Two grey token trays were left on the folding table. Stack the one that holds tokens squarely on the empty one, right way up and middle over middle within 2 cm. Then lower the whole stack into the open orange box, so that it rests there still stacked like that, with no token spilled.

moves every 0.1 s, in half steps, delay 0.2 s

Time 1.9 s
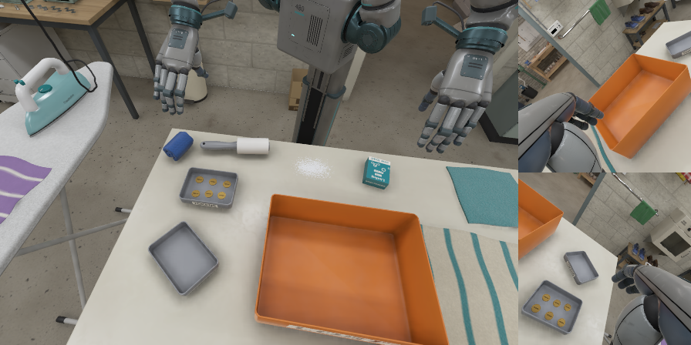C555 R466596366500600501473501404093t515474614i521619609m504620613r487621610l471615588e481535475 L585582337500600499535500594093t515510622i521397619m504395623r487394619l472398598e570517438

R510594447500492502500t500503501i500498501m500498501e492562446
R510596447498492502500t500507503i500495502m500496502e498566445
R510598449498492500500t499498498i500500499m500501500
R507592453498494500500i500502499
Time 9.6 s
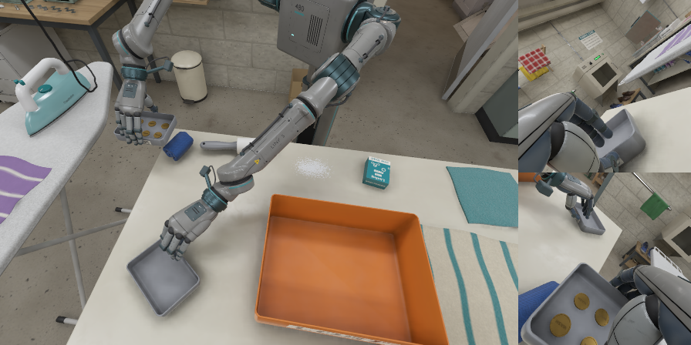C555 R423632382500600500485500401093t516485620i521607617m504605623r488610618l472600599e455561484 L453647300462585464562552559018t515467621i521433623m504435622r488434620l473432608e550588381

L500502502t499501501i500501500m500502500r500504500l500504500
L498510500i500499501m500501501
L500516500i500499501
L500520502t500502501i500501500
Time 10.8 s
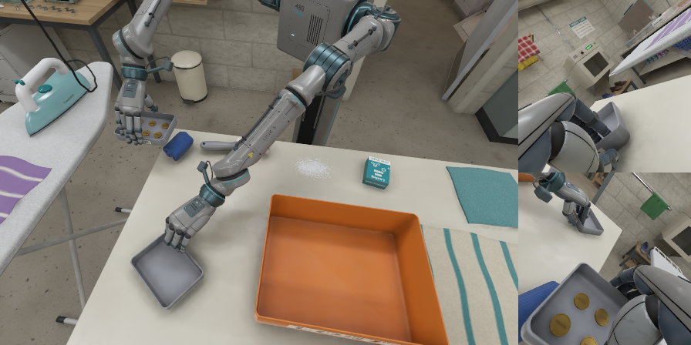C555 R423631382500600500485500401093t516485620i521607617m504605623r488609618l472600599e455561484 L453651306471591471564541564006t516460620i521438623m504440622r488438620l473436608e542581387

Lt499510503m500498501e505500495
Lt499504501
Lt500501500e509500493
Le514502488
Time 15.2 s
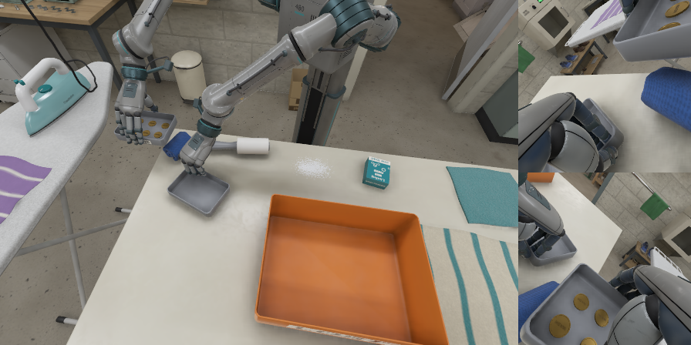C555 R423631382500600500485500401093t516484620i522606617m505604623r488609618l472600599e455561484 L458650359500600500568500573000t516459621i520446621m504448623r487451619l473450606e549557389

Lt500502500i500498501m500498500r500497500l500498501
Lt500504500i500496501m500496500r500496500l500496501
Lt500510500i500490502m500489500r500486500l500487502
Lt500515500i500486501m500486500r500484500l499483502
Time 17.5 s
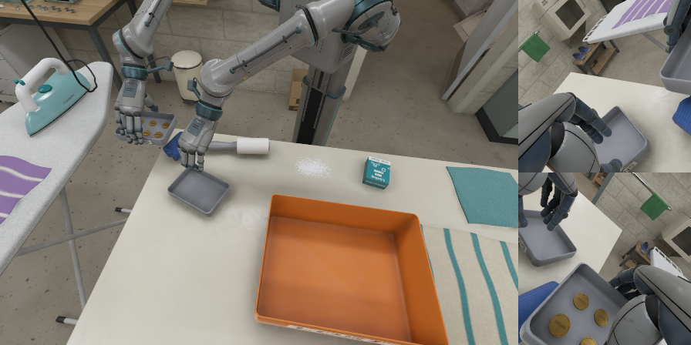C555 R423631382500600500485500401093t516484620i522607617m505604624r489608618l472600599e455561484 L463632354499600503553498585031t515475622i521430623m504430623r488430619l473428608e556548389

L533474466506464503500
L533472466506464503500
L535474467506464503500
L533472466506464503500e507486507
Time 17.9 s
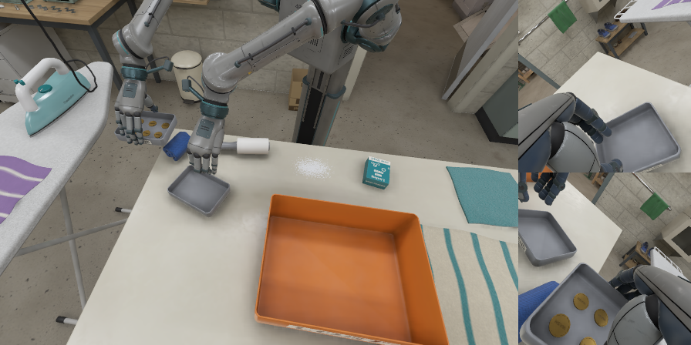C555 R423631382500600500485500401093t516484620i522607617m505604624r489608618l472600599e455561484 L470626347495600507528494596031t515475622i521430623m504430623r488430619l473428608e558546390

L533472468506464503500
R505500495 L533474470504464503500
R516500484500504500500 L535474467503464505500
R531500470500508500500 L533476466503466505500
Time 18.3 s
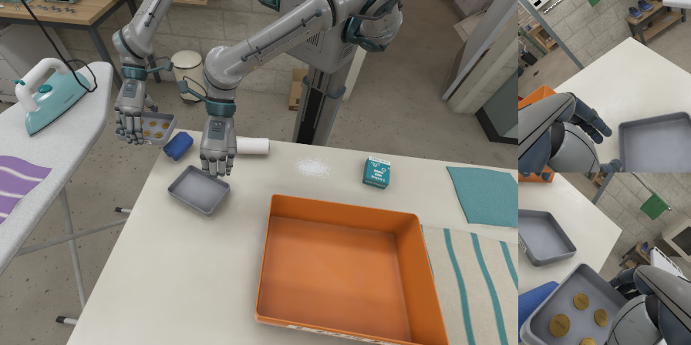C555 R423631381500600500485500401093t516484620i522607617m505604624r489608618l472600599e455561484 L477620340490599509501491600031t515475622i521430623m504430623r488430619l473428608e560543390

R543498456500512500500e526486463 L535476467503464505500
R553498445500514500500e536486451 L535480467503464505500
R559498440500516500500e547484442 L533484468503466505500
R566500435500518500500e556486437 L533490468503464505500
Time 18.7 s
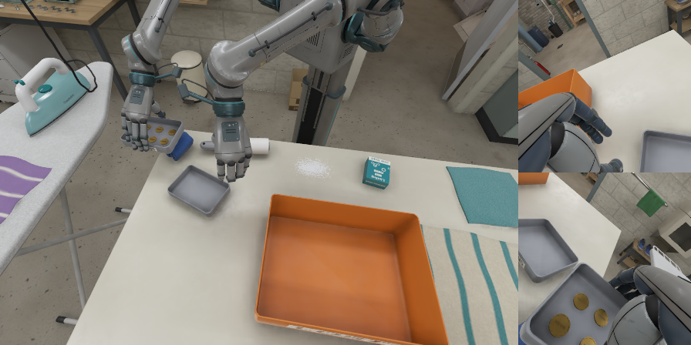C555 R431632374500600500478500403093t516484620i522607617m505604624r489608618l472600599e459559478 L483616333484598509478488597031t515475622i521430623m504430623r488430619l473428608e562542390

R564500435500518502500 L533496468501464506500
R564500435500518502500 L533502468501464506500
R564498435500518500500 L533506468501464504500
R559502440500516500500 L533508470501464504500
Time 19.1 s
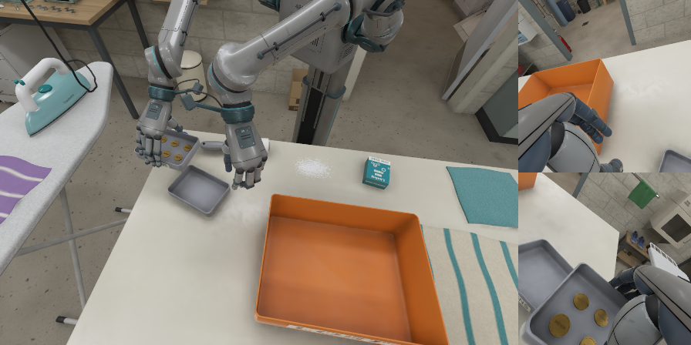C555 R446632358500600500463500407093t516484620i522607617m505604624r489608618l472600599e474557461 L491614325477597505450484585031t515475622i521430623m504430623r488430619l473428608e562543389

R555506445500514500500t496515502i499489503r500490503 L532508472499464506500
R547512452500512500500 L533508470499464506500
R540518459500510502500 L533508470499464506500
R533522466500510502500 L533508468499464506500
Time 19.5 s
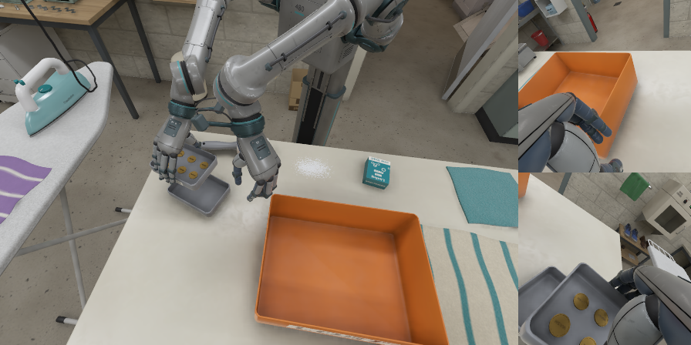C555 R458633346500600501453501412093t517484620i521607617m504604624r488608619l472600599e486563450 L498616318473596498429481568031t515475622i521430623m504430623r488430619l473428608e562545387

R526518475498508500500 L533508470499466506500
R514512486 L530508472497466506500
R505506495t494515502m501489501r501492503 L528506474497466504500
L523504479497472504500
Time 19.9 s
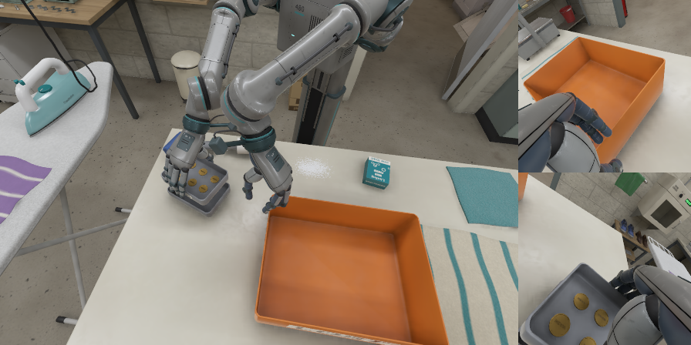C555 R464637340500600500448500415093t517484620i521607617m504604623r488607619l472600599e491570446 L505618311469595489415478547031t515475622i521430623m504430623r488430619l473428608e562549385

L516504484497480504500
L512504490500488502500
hold
hold
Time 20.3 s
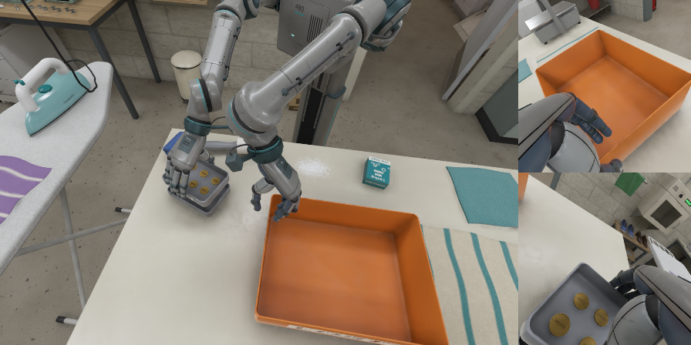C555 R464638340500600500448500415093t517484620i521607617m504605623r488608618l472600599e492571446 L509618307469594483409476533031t515475622i521430623m504430623r488430619l473428608e562551383

hold
R500510498502498500500t493515501i501488503r501490503
R499522496502496502500 L500502500
R501528496 L500518500
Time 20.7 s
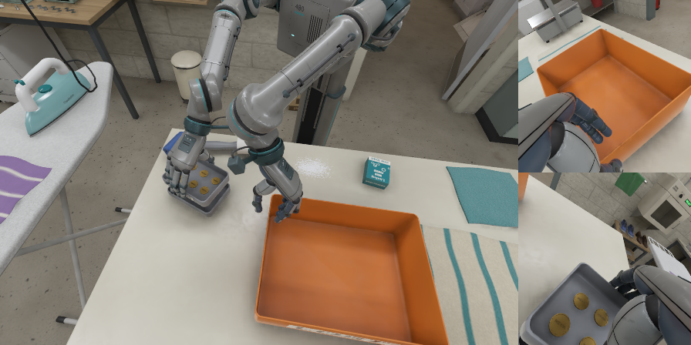C555 R464638340500600500448500414093t517484620i521607617m505605623r488608619l472600599e492572445 L509619307469594484408476532031t515475622i521430623m504430623r488430619l473428608e562552383

R499524496500498502500 L498534500
R498520498 L498540500e492512497
R500518500t496512502i500491503m500491501r500494502 L500538498t500495500i500506500m500505500r500505500l500502500e492512497
Rt498504501i500497501m500497501r500498501 L500536500
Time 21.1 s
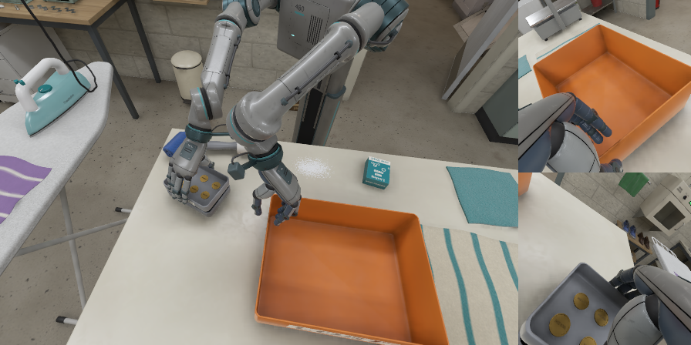C555 R464644339499600501450500413093t516484620i522607617m505605623r489608618l472600599e492577444 L509625307469594484408476532031t515475622i521430623m504430623r488430619l473428608e561554382

R500502500t500499499i500501499m500501499r500501499l500501499 L500530500i500507499m500505500r500505500
Rt499497498i500503498m500503498r500502499l500503498 L500518500t500496500i500507499m500505500r500505500l500502500
Rt504495497i500505497m500505497r500504498l500506496 Lm500505500r500505500l500503500
Rt501489495i500513491m500514491r500512492l499512491 Lt499497501m500505500r500505500
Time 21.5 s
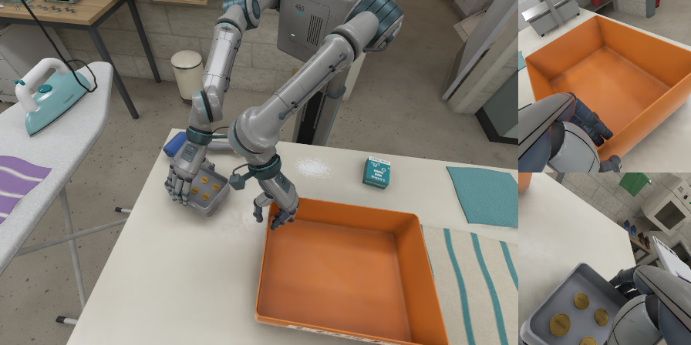C555 R464645339499600500450500413093t517482619i522609616m505607622r489610617l472601598e492578444 L509631307470594484408476532018t516470622i521438623m504436623r488436619l473430608e560556382

Rt500492496i499509494l500510493 Lt499497501i500502500m500505500r500505500
Rt496496497i499504497m499508494r499506495l499508494 Lt500496500i500504499m500505500r500505500l500502500
R500498500t497501499l500504496 Lt500495500m500505500r500505500l500506500
R500486500t498500500i500499501 Lt500494500i500501500m500505500r500505500
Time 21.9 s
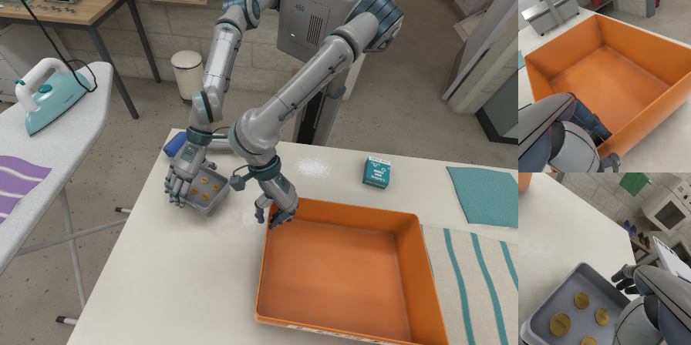C555 R464645339499600500450500413093t517474615i521619609m505620614r488621610l472613590e492578444 L509631307469594484408476532010t515466622i521442622m504442623r488442620l473433608e560556382

R500472500l500501499 Lt500495500i500498501m500505500r500505500l500508500
R500458500 L499498510500502500500t500495500m500501500l500508499
R500452500 L499500518500504500500
R500458502 L501500522500504500500t501491496i500504499m501504498r500502500l500506499
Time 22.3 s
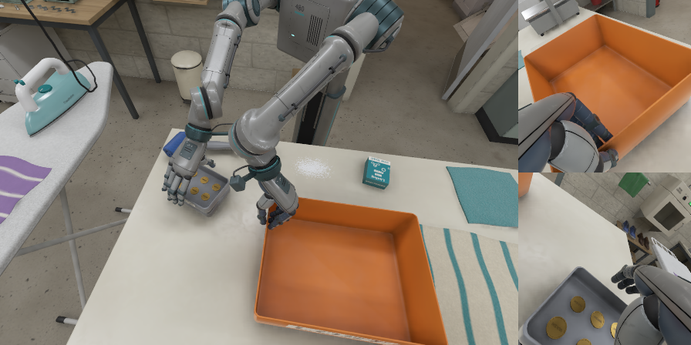C555 R464640339499600500450500413093t515474615i521618610m504620613r488620610l471615588e492574445 L509631308469594484409476533003t515461623i521441622m503446624r488448620l473442608e561555382

R500470502 L501500518500504500500t502484492i500509497m501508496
R500482500 L501500510t502479489i500512496m501510496r501504498
Lr501505498
Li499508497m501509496
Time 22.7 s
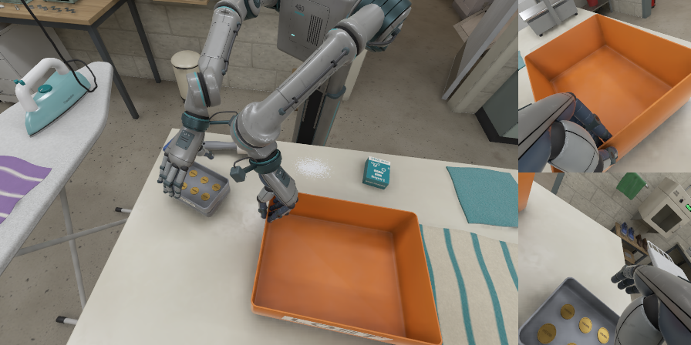C555 R463633339499600500450500413093t515474615i521618610m504620613r488620610l471615588e492571445 L509631311469594485410476536000t516459622i521445621m504446623r488449620l473448607e562552382

hold
R502500500500500498500
R501500506501502494500
R500500516504506488500
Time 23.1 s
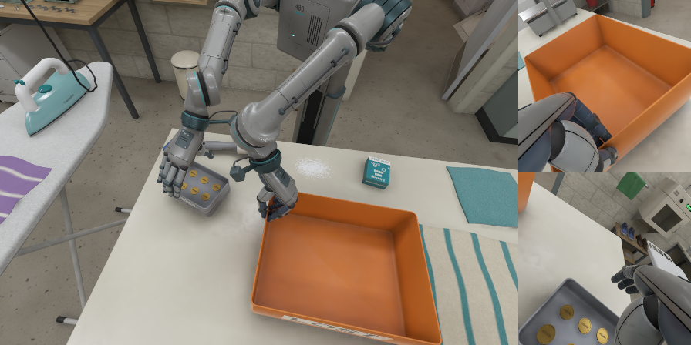C555 R464633339499600501450500413093t515474615i521618610m504620613r488620610l471615588e492571445 L509631311469594485410476536000t516459622i520445621m504447623r488449620l473448607e562552382

R500498526505512481500
R501496533506514475500
R503492535504516470500
R503490533505518468500e466482523
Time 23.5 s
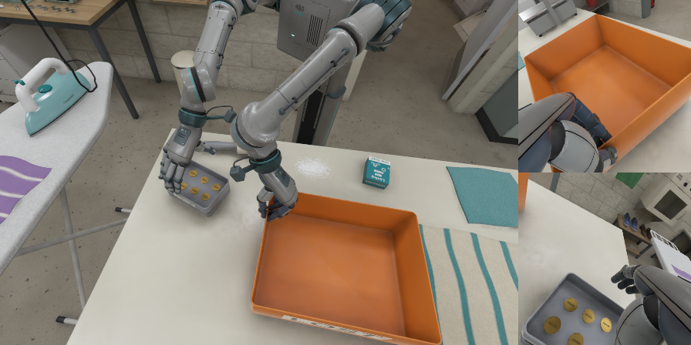C555 R464632344513599503444510418093t515474615i521618610m504620613r488620610l471615588e488567448 L509631311469594485410476536000t516459622i520445621m504447623r488449620l473448607e562552382

R504488529505518468500
R502486529505520468500
R500486524502520470500
R501486522502520470500 L502500502
